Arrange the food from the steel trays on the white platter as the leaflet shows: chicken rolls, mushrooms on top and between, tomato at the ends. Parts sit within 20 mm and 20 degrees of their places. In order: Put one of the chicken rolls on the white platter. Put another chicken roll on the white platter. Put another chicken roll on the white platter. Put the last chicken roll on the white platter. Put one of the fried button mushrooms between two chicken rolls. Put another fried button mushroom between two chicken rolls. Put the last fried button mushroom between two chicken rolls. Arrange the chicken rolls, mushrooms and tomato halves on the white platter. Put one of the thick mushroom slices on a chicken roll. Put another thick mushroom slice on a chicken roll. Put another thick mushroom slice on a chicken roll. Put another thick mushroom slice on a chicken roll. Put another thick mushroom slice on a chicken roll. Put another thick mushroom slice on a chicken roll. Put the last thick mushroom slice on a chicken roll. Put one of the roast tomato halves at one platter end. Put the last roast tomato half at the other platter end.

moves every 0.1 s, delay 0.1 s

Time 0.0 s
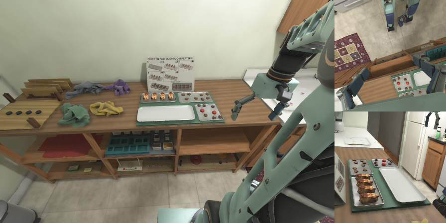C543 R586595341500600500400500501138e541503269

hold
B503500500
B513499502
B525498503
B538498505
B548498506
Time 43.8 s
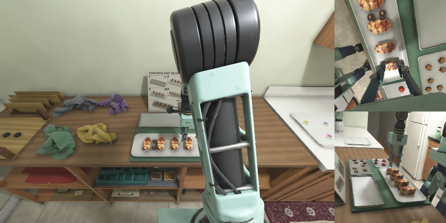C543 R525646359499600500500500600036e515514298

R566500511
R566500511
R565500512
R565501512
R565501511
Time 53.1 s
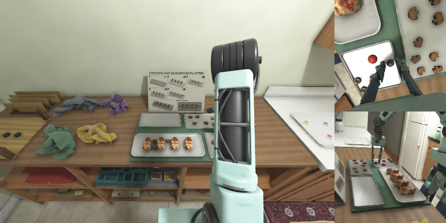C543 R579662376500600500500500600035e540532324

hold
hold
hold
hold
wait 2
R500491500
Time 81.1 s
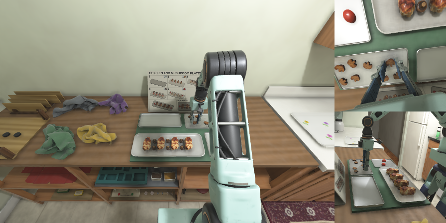C543 R549660400500600500401500486030e537538329

R474469487499466500500
R464480482499458500500
R460491480500455500500
R460496481500454500500
R463499482500454500500
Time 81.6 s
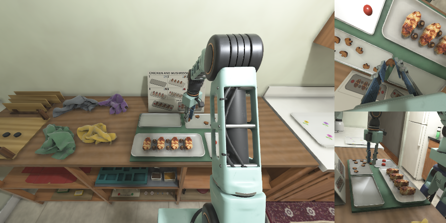C543 R534646392500600501429500429030e534527319

R465500483500455500500
R465500482499454500500
R464500483499454500500
R465501483500454500500
R466500483500455500500
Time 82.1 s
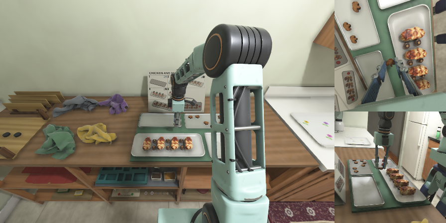C543 R514646383500600500508500400030e533523315

R465500482500455500500
R463500482500455500500
R461500480500454500500
R459500479499454500500
R455502478499456500500
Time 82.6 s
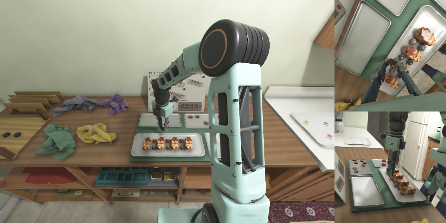C543 R497646374501600501575500434030e531522314

R454504478500459501500
R464507481500474501500
R475509487500489501500
R488507495500497500500
hold
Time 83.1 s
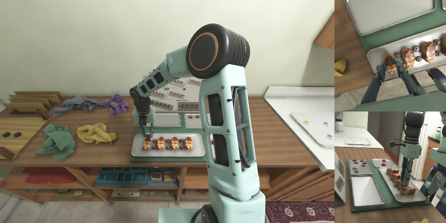C543 R474649363500600500600500495030e525525316

R500500500
hold
hold
R501505500
R501510500
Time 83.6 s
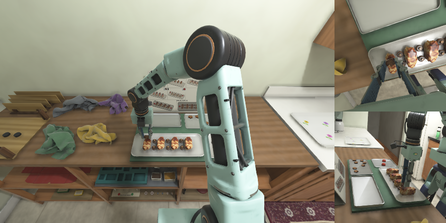C543 R473650362500600500600500496030e525525317

R500511500
R500507500
R500504500
R500502500500500501506
R500501500
